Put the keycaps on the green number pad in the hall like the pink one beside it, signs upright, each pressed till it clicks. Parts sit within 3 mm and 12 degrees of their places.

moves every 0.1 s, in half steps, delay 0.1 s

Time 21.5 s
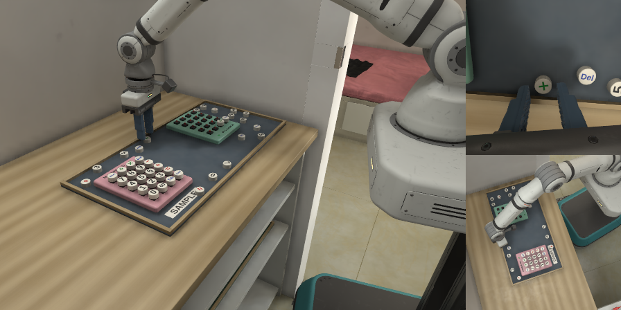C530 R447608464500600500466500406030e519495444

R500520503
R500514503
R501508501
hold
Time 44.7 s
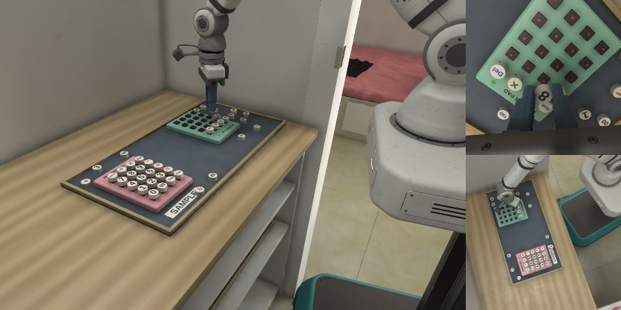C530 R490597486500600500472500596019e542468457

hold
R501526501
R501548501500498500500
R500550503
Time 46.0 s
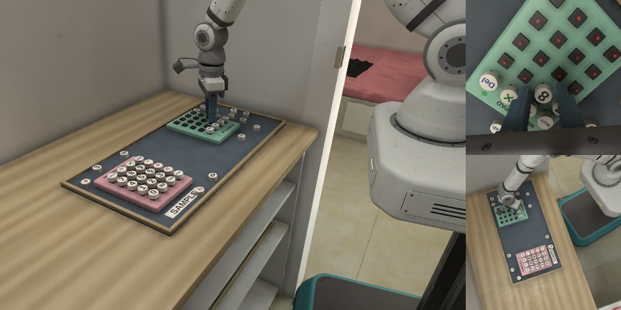C530 R490605486500600500471500596028e538474459

R507486504
hold
hold
hold
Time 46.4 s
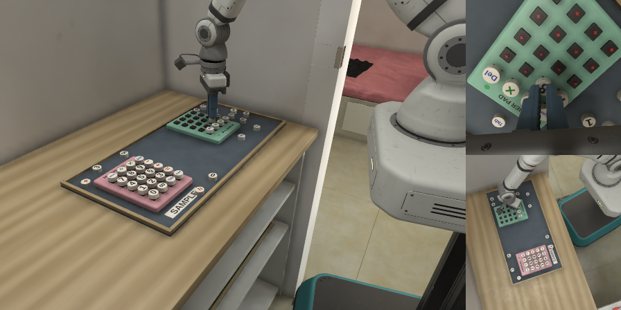C530 R491602486500600501471499596006e540472459

R501512501
R501524501
R500536503
R499538501
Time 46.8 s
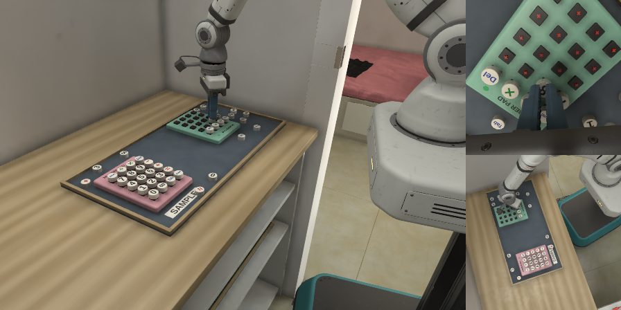C530 R491604486500600501471500596006e539473459

R500540503
R500540503499500499500
hold
hold
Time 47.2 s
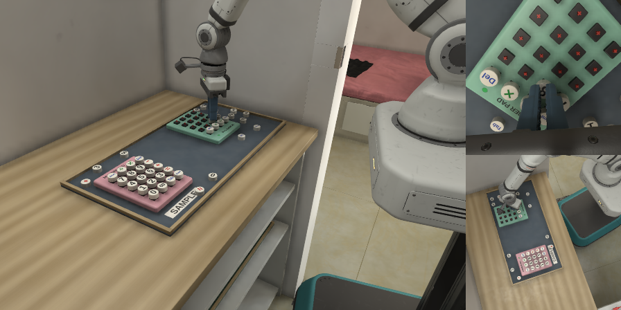C530 R491605486500600501471499596006e538473459

hold
R500510503
R499482504499496499524
R494472516499480499500
R487472529499460501500
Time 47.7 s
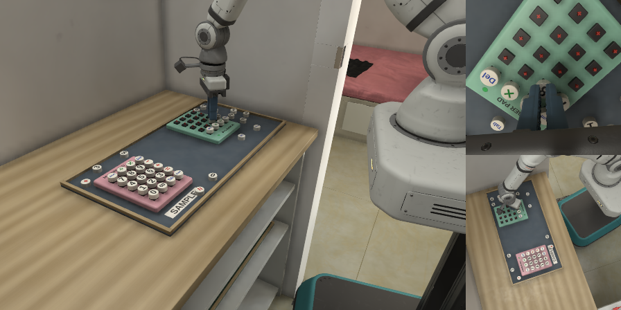C530 R491604486500600500470500596006e539472459

R477486549499438501500
R469494564499422501500
R467498570500414500500
R468500571500414500500
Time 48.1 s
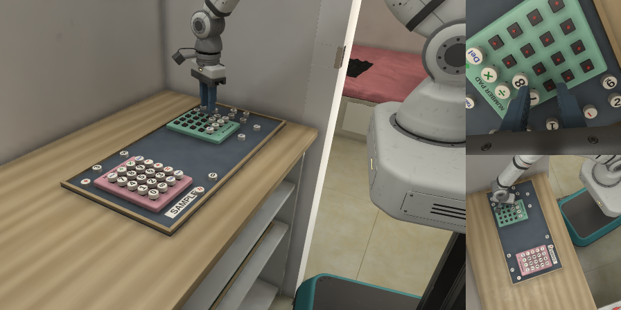C530 R487599494500600500437500577030e540474462

R467506570500414500500
R468512568499414501500
R475526558499414501500
R481540545499418501500
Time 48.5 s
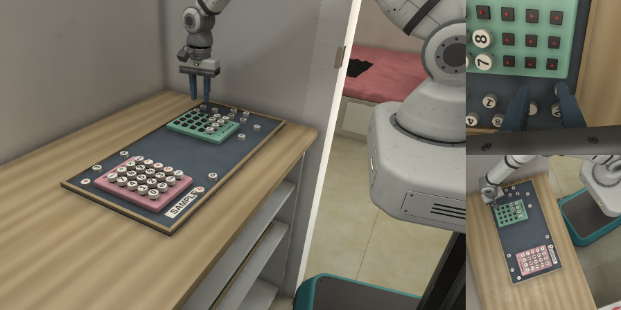C530 R480599508500600500404501528030e538483469

R487546526500436500500
R494542513501460501500
R497526506501482501500
hold
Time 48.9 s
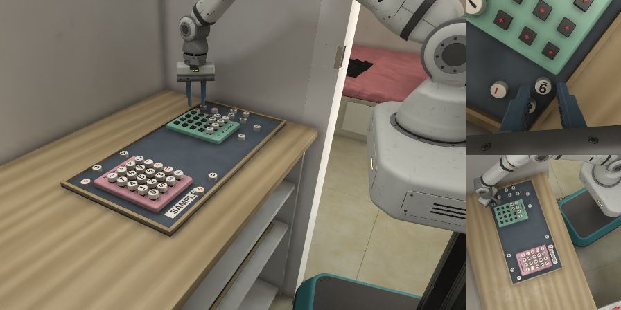C530 R477607514501600500401501484030e535492473

R500502503
hold
hold
R502510504
R503518505
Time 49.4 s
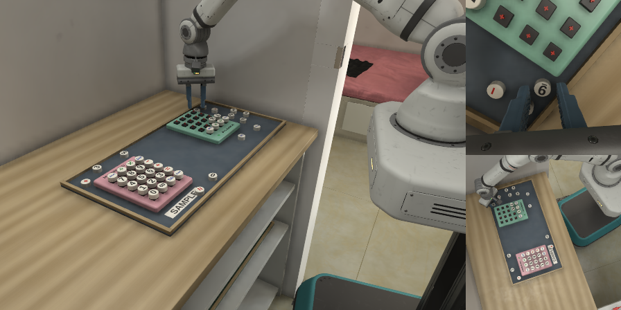C530 R477608514500600500402500481030e535492473

R503520503
R501514501500500500470
hold
hold
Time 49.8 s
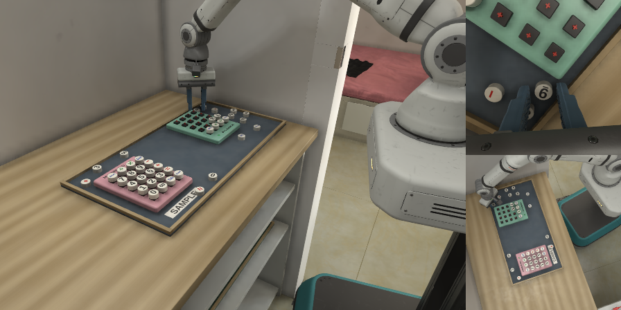C530 R477611515500600500402500481030e534494473

hold
hold
hold
R501502501
R501480501499508499500
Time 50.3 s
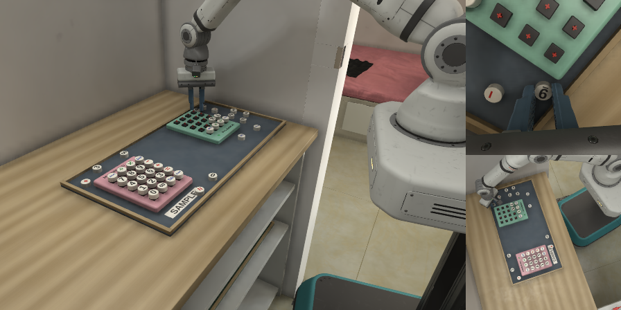C530 R477611514500600500402500481018e534494473

R503454497499522499500
R505434486500550500500
R510434471500574500500
R515448454500590500500
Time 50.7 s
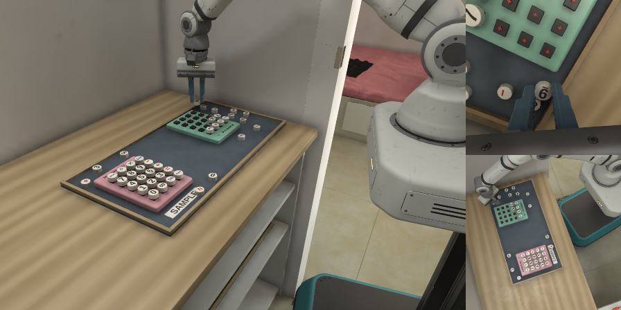C530 R478601512500600500400500505018e536488472

R518466441500592500500
R520484432501594499500
R520492432500594497500
R520500432500594500500
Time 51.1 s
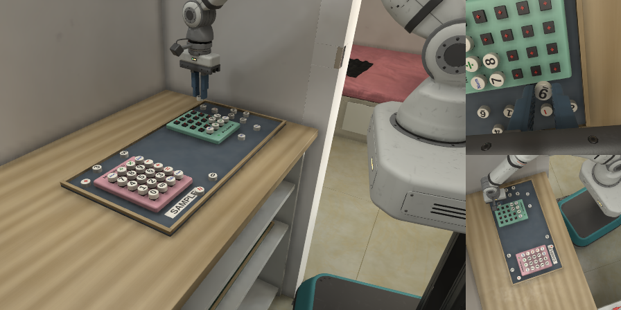C530 R482595500500600500423500563018e539477464

R519506434500592500500
R520510432500592500500
R519512437500590500500
R516510450500576500500
